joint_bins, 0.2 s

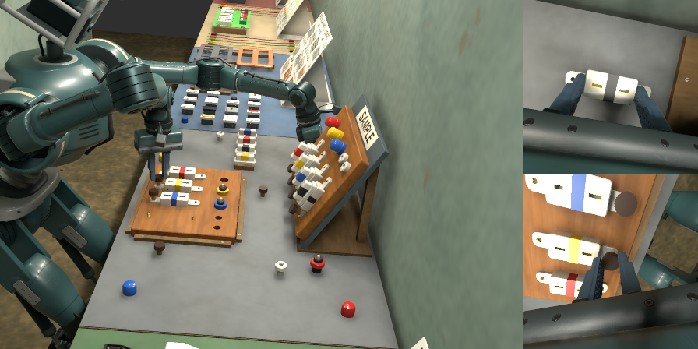R joints 121 11 -109 122 -69 65 -23, 282 2 860, 0 -1 -100, -83 -56 0, 22. L joints 84 33 -81 55 73 -73 27, 681 296 824, 36 2 -93, 8 -100 0, 68. Torso joints 260. Base. Camera 696 -1318 1595, -10 88 -46, 98 16 8

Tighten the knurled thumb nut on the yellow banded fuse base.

141 123 119 128 138 116 214 36 128 128 128 128 128 128 128 134 127 128 128 128
